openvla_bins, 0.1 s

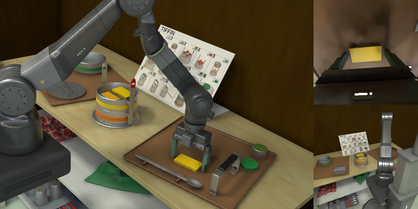R 106 185 1365, -10 89 45, 82 33 -47, 104. Base. Camera 1552, 10 -88 -46

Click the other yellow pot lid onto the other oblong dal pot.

128 128 128 128 128 128 170 128 128 128
